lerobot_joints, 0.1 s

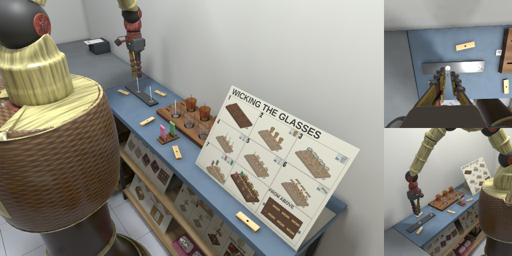R joints -23 34 36 77 1 33 38, 599 242 113, 0 1 -100, -27 -96 0, 14. Torso joints 363. Camera -273 -730 666, 66 49 -57, 60 -80 1
{"j1.pos": -22.8, "j2.pos": 34.2, "j3.pos": 35.8, "j4.pos": 76.6, "j5.pos": 0.7, "j6.pos": 33.1, "j7.pos": 38.0, "grip.pos": 11, "t1.pos": 362.9}

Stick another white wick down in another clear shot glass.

{"j1.pos": -22.8, "j2.pos": 35.5, "j3.pos": 36.1, "j4.pos": 76.0, "j5.pos": 0.7, "j6.pos": 32.0, "j7.pos": 38.0, "grip.pos": 11, "t1.pos": 362.8}
